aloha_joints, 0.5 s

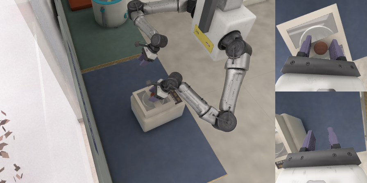R joints 85 22 -90 121 -130 100 102, 477 -27 251, 58 -6 -81, -10 -99 0, 38. L joints 40 46 -39 126 48 -85 -149, 505 206 218, 54 -25 -81, -42 -91 0, 52. Torso joints 321. Base. Camera 802 813 1206, -19 -55 -82, -94 35 -2
[0.699, 0.804, -0.675, 2.193, 0.844, -1.482, -2.609, 0.55, 1.486, 0.376, -1.567, 2.110, -2.262, 1.740, 1.773, 0.40, 0.321, 0.000, 0.000, 0.000]

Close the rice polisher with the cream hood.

[0.717, 0.794, -0.652, 2.199, 0.864, -1.518, -2.612, 0.60, 1.485, 0.376, -1.568, 2.109, -2.264, 1.739, 1.773, 0.40, 0.322, 0.000, 0.000, 0.000]
